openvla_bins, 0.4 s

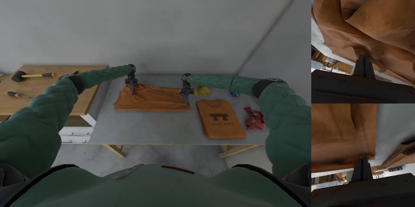R 267 -9 907, -1 100 9, 100 1 0, 3. L -225 -109 974, -1 99 14, 98 -2 20, 3. Base. Head 0 53. Camera 1553, 0 -60 -80

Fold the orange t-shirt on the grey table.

128 120 136 127 129 128 42 128 117 138 127 128 128 31 128 128 128 128 128
